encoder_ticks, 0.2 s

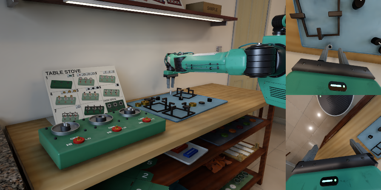R joints 117 53 -80 135 -56 100 -77, 342 -199 295, 0 0 -100, 28 96 0, 110. L joints 84 17 -79 39 79 -91 40, 813 231 68, -1 0 -100, -32 95 0, 33. Torso joints 568. Base. Camera -522 961 381, 91 -35 -24, -36 -93 0
3375,2654,1138,3586,1408,3185,1169,110,3004,2239,1145,2487,2951,1011,2504,33,568,0,0,2048

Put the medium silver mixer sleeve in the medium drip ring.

3375,2654,1138,3586,1408,3185,1169,110,3000,2205,1144,2434,2944,1028,2485,33,568,0,0,2048
